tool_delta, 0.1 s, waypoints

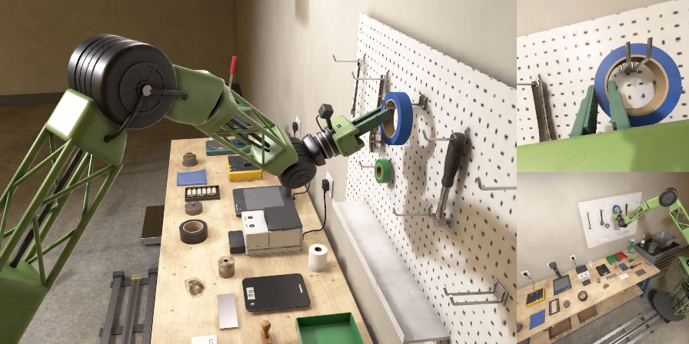R 281 359 989, 88 -44 16, 13 -9 -99, 18. Base. Camera 1137, -1 46 89, 100 2 0

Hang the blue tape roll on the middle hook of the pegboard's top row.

R496500498499500499483 B500500500
